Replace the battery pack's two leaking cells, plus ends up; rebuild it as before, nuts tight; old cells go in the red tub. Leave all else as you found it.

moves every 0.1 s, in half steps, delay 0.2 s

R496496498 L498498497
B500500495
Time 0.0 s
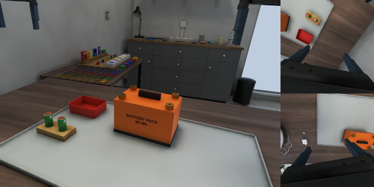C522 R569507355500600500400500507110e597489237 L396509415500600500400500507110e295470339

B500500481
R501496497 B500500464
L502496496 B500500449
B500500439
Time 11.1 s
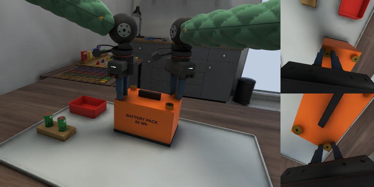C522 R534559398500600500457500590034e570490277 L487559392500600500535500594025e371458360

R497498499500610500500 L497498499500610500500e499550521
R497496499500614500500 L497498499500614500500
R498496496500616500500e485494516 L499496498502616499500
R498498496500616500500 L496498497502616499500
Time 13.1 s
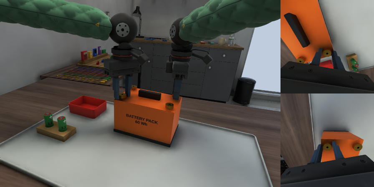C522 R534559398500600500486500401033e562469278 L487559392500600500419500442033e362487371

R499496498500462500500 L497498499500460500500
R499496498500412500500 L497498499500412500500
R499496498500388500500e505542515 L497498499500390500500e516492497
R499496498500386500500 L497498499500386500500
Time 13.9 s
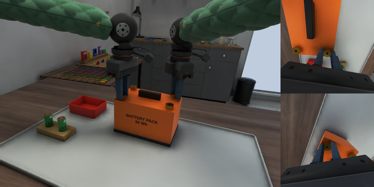C522 R534559398500600500537500407023e564474277 L487559392500600500459500409023e363483370

R497494499500386500500e499534516 L497498499499386498500e517488494
R497494499500386500500 L497498499499386498500
R497494499500386500500 L497496499500386500500
R497494499500386500500e498532514 L497496499500386500500
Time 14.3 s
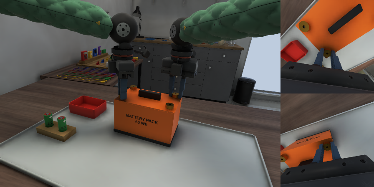C522 R534559398500600500594500465023e567479277 L487559392500600500540500408023e364478368

R497494499500386500500 L497496499500386500500
R497494499500386500500 L497496499500388500500e523482492
R497494499500386500500 L497496499500388500500
R497494499500388500500e495528513 L497496499500386500500
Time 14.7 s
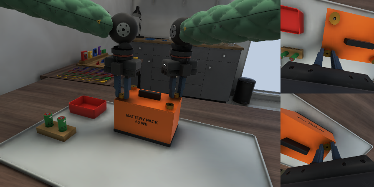C522 R534559398500600500589500546023e568483277 L487559392500600500595500468023e366472366

R497494499500386500500 L497496499499384498500
R497494499500384500500 L497496499499384498500e528478489
R497494499500384500500 L497496499500384500500
R497494499500394500510e492520515 L497496499500394500510
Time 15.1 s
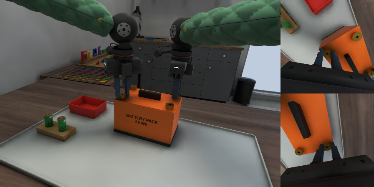C522 R534559398500600500527500596023e570487277 L487559392500600500588500548023e368465364

R496494497500430500500 L497496499500430500500
R496494497500470500500 L497496499500470500500
hold
hold
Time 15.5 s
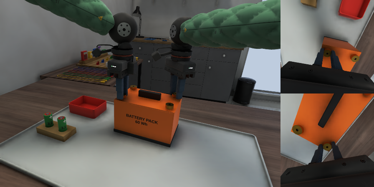C522 R534559398500600500457500590033e570489277 L487559392500600500535500594029e371458360

hold
hold
hold
hold
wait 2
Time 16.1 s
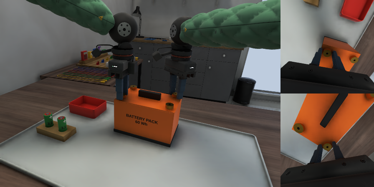C522 R534559398500600500454500589033e570489277 L487559392500600500532500595033e371458360

R496494497
hold
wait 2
R499496498500546500500 L496498497500546500500
R499496498500592500500 L497498499500592500500
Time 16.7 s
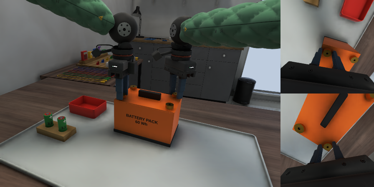C522 R534558398500600500454500589033e570489276 L487559392500600500532500595033e371458360

R497496499502610499500 L496498500500612500500
R497496499502614499500e485494516 L496496500502614499500e499550521
R496496497500614500500 L496498497502614499500
R496496497500614500500 L499496498502614499500
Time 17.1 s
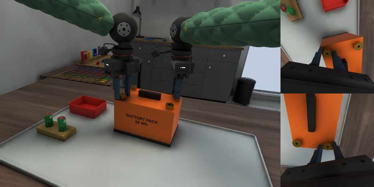C522 R534559398500600500515500599033e570488276 L487559392500600500582500557033e369463363

R497496499500614500500e483494519 L497498499500614500500
R499496498500616500500 L497498499500614500500
R497496499500612500500 L497498499500612500500e506540513
R497498499500614500500 L499498498500614500500
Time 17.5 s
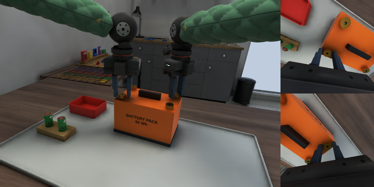C522 R534558398500600500584500555033e569484276 L487559392500600500597500477033e366471366

R497494499500614500500e482492518 L499496498502614499500
R496496497500614500500 L497498499502614499500
R497496499500614500500 L497496499500614500500
R497496499500616500500e480490518 L496498497501616502500e509538509
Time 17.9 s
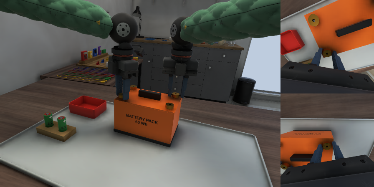C522 R534558398500600500597500475033e567480277 L487559392501600500549500413033e364477368

R499496498500614500500 L499496498502614499500
R498496496499614498500 L496498497500616500500
R497496499499612498500 L496498497500612500500e510530506
R496496500500614500500 L497496499500614500500
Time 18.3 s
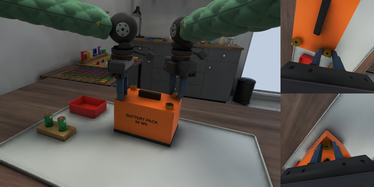C522 R534558398500600500546500411033e565475277 L487559392501600501468501405033e363482369

R497496499500614500500e475486521 L497496499500614500500
R499496498500608500481 L497498499500606500481
R497496499500572500500 L497496499500572500500
R497496499500520500500 L497498499500522500500
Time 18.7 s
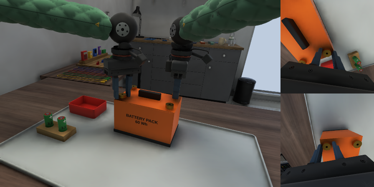C522 R534559398500600500466500406033e562469277 L487559392500600500408500460033e362486371

R498496496500460500500 L497498499500460500500
R498496496500412500500 L497498499500412500500e517498499
R496496497500390500500 L497498499500388500500
R496496497500386500500e505540515 L497498499500386500500e515490495
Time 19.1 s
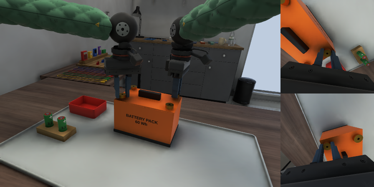C522 R534558398500600500466500406023e562468278 L487559392500600500409500460023e362488371

R496496497500386500500 L497498499500386500500
R496496497500384500500 L497498499500384500500
R496496497500382500500 L497498499500384500500e518490496
R496496497500382500500 L497498499500386500500
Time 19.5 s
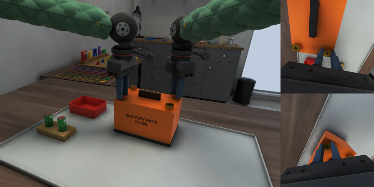C522 R534558398500600500545500411023e564473277 L487559392500600500468500405023e363483370

R496496497500384500500e500534513 L497498499500388500500
R496496497500382500500 L497498499500384500500
R496496497500382500500 L497498499500384500500e522486494
R496496497500384500500 L497498499500386500500
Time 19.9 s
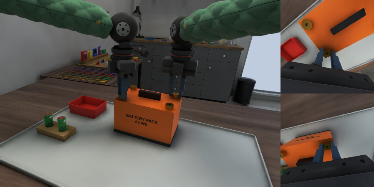C522 R534558398500600500597500474023e567479277 L487559392500600500548500413023e364478368

R498496496500386500500 L497498499499386498500e521482492
R498496496500384500500 L497498499499384498500
R498496496500382500500e496528515 L497498499500384500500
R498496496500384500500 L497498499500386500500
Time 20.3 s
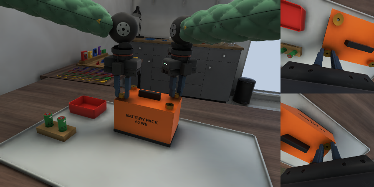C522 R534558398500600500584500554023e569483277 L487559392500600500597500478023e366472366

R498496496500386500500 L497498499500388500500
R498496496500386500500 L497496499500388500500
R498496496500382500500e493526514 L497496499500386500500e529478486
R498496496500390500510 L497496499500392500510
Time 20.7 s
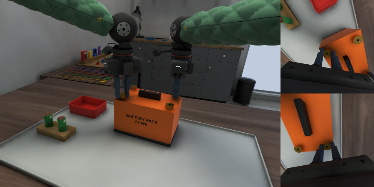C522 R534558398500600500517500599023e570487276 L487559392500600500582500557023e368465364

R498496496500430500500 L497496499500430500500
R498496496500474500500 L497496499500476500500
R497496499500538500500 L497498499500540500500
R496496500500586500500 L497498499500588500500
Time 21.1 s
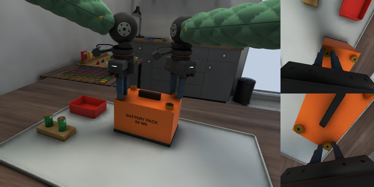C522 R534558398500600500456500590033e570490276 L487559392500600500533500594032e371458360

R496496500500608500500e485494516 L496498500500610500500
R497496499500614500500 L497496499502614499500
R499494498500614500500 L498496496502612499500e500546518
R500498496500614500500 L498496496500614500500
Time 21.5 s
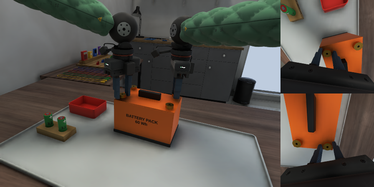C522 R534558398500600500506500600033e570488276 L487559392500600500576500565033e369464363

R499496498502614499500e485494516 L497498499500614500500
R497496499500614500500 L497498499500614500500
R497496499500616500500 L497498499500616500500e506542513
R497498499500614500500e481492520 L499496498500614500500
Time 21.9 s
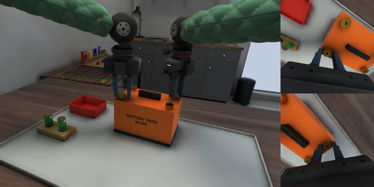C522 R534558398500600501584500555033e569484276 L487559392500600500598500478033e366471366

R497496499500614500500 L497496499502614499500
R496494497500612500500 L497496499502612499500
R496496497500614500500 L497498499500614500500
R497496499500612500500e479490521 L499498498500612500500e509536509
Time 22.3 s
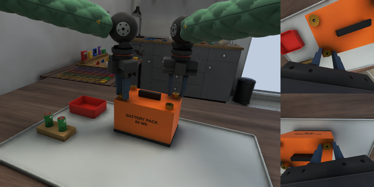C522 R534558398500600500597500474033e567480276 L487558392501600500548500413033e364477368

R497496499500614500500 L497498499500614500500
R499496498499612498500 L496496497500614500500
R497496499500616500500 L496498497500616500500e512534507
R497496499500616500500e475486521 L497496499502614499500
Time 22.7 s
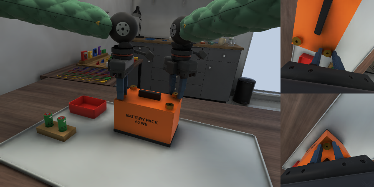C522 R534558398500600500547500412033e566475277 L487559392500600500469500405033e363482370

R496496497500614500500 L497498499502614499500
R497494499500604500481 L497498499500606500481
R499498498500570500500 L497498499500568500500
R499496498500530500500 L499498498500530500500
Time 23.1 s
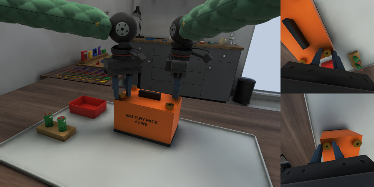C522 R533558398500600500467500406033e562469277 L487559392501600500409501459033e362486371

R496496497500506500500
hold
hold
hold
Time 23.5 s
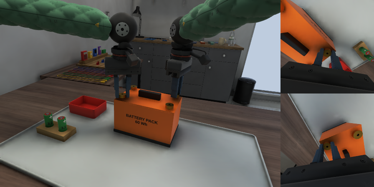C522 R534558398500600500446500416023e561467277 L487559392501600500402501481024e362489371

hold
R496496497500454500500 L496496497500454500500
R496496497500408500500 L496496497500408500500e519492498
R496496497500386500500 L498496496500386500500
R496496497500386500500e503540516 L498496496500386500500
R496496497500386500500 L499496498500386500500
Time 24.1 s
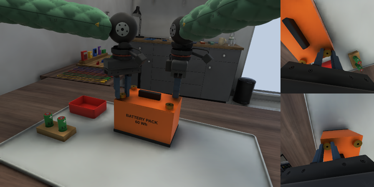C522 R534558398500600500475500403023e563470277 L487559392501600500413501451024e362487371

R496496497500384500500 L497496499499386498500e521490497
R496496497500384500500 L497496499499386498500
R496496497500382500500 L497494499500384500500
R496496497500382500500e499536516 L497494499500384500500
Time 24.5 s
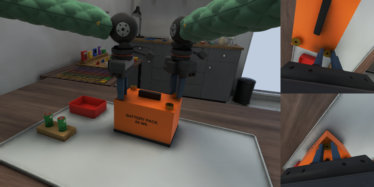C522 R534558398500600500563500422023e565475277 L487559392500600500488500401023e363482370

R496496497500384500500 L497494499500386500500e520488495
R496496497500384500500 L497494499500386500500
R496496497500382500500 L497494499500384500500e522484494
R496496497500382500500 L497494499499384498500
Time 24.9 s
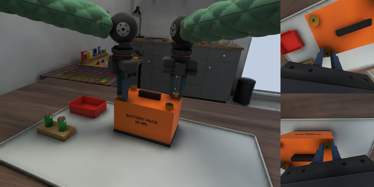C522 R534558398500600500600500494023e567479276 L487559392500600500565500424023e364477368

R496496497500386500500 L497494499499388498500
R496496497500386500500e494532516 L497494499500386500500e524482491
R496496497500386500500 L497494499500386500500
R496496497500384500500 L497494499500386500500
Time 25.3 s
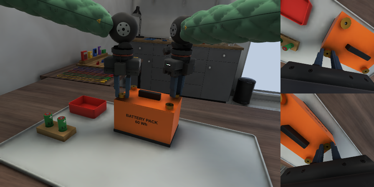C522 R534558398500600500571500570023e569484276 L487559392500600500600500498023e366471366

R496496497500382500500e494528516 L497494499500386500500
R496496497500382500500 L497494499500384500500
R496496497500392500510 L497494499500394500510e532478487
R496496497500430500500 L497494499502432499500
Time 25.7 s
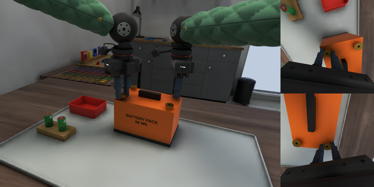C522 R534558398500600500495500600023e570488276 L487559392500600500568500573023e368464363

R496496497500478500500 L497494499502478499500
R497496499500538500500 L497494499500538500500
R498496501500586500500 L497498499500588500500
R498496501500610500500e485496516 L497500499500612500500
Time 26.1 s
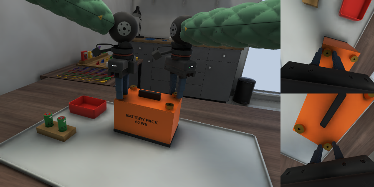C522 R534558398500600500459500591033e571490276 L487558392500600501537499593033e371458360

R497496499500614500500 L497498499500614500500
R499494498502612499500 L496498497500612500500
R498496496500616500500e485494516 L496496497500614500500e501546517
R498496496500616500500 L497498499502616499500
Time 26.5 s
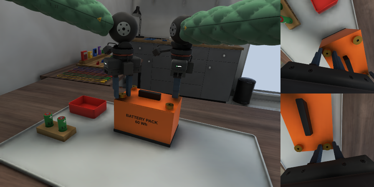C522 R533558398500600500535500594033e570487276 L487558392500600500592500539033e368466364

R497496499500616500500 L499496498502616499500
R497498499500614500500e483496519 L497498499500612500500
R497498499500614500500 L497496499500614500500
R497496499500614500500 L497498499500614500500e507538510
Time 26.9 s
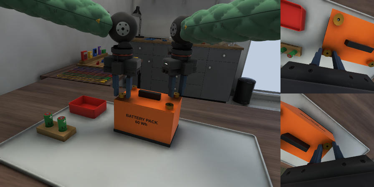C522 R534558398500600500593500536033e569483276 L487558392501600500591500458033e365473367

R497496499500614500500 L497496499502614499500
R499494498500614500500e480488518 L499498498503614501500
R497494499500612500500 L496498497501612502500
R497496499500612500500 L497496499500612500500
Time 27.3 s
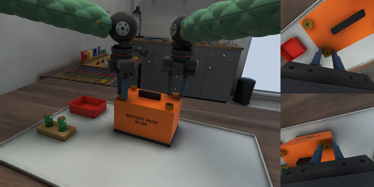C522 R534558398500600500589500455033e567480276 L487558392501600501529500404033e364478368

R498498496499612498500 L497498499500614500500e511536508
R497496499500612500500 L499498498500612500500
R497496499500614500500e475486521 L498496496500612500500
R499496498500616500500 L497498499500616500500
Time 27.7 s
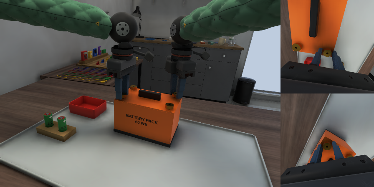C522 R534558398500600500528500404033e565474277 L487558392500600501449501414033e363484370

R497494499500606500481 L497496499500606500481e509526505
R496496497500570500500 L497496499500570500500
R497496499500520500500 L497498499500522500500
R497496499500460500500 L497498499500466500500
